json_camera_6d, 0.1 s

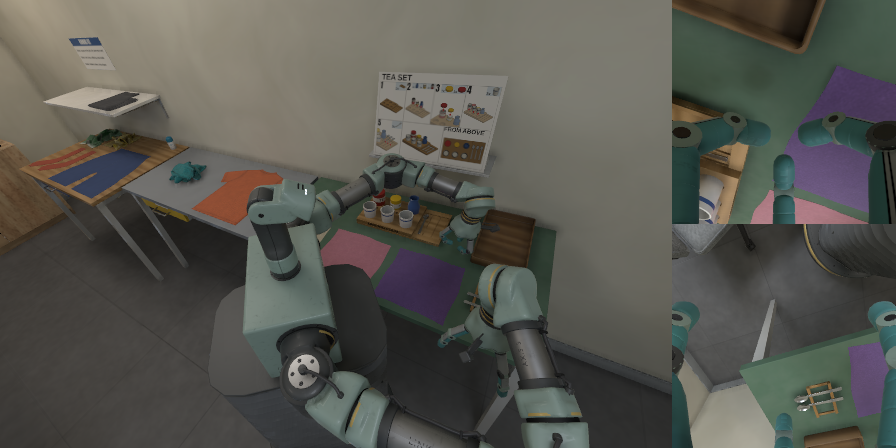R 323 287 671, 12 74 66, -18 -64 75, 142, tips 0 -82 147, 71 41 147, -71 41 147. L 428 73 1072, 2 62 79, 31 74 -59, 26, tips 0 21 133, 18 -10 133, -18 -10 133. Base. Camera 892, -13 -74 -66
{"right": {"position": [0.323, 0.287, 0.671], "rotation": [-0.976, 0.210, -0.054, -0.178, -0.637, 0.750], "gripper": 0.142, "thumb": [0.000, -0.082, 0.147], "index": [0.071, 0.041, 0.147], "middle": [-0.071, 0.041, 0.147]}, "left": {"position": [0.428, 0.073, 1.072], "rotation": [0.950, -0.257, 0.176, 0.311, 0.744, -0.592], "gripper": 0.026, "thumb": [0.000, 0.021, 0.133], "index": [0.018, -0.010, 0.133], "middle": [-0.018, -0.010, 0.133]}, "base": [0.000, 0.000, 0.000]}

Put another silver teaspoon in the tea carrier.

{"right": {"position": [0.323, 0.287, 0.671], "rotation": [-0.976, 0.210, -0.054, -0.178, -0.636, 0.751], "gripper": 0.142, "thumb": [0.000, -0.082, 0.147], "index": [0.071, 0.041, 0.147], "middle": [-0.071, 0.041, 0.147]}, "left": {"position": [0.438, 0.100, 1.047], "rotation": [0.990, -0.135, 0.043, 0.131, 0.757, -0.640], "gripper": 0.026, "thumb": [0.000, 0.021, 0.133], "index": [0.018, -0.011, 0.133], "middle": [-0.018, -0.010, 0.133]}, "base": [0.000, 0.000, 0.000]}
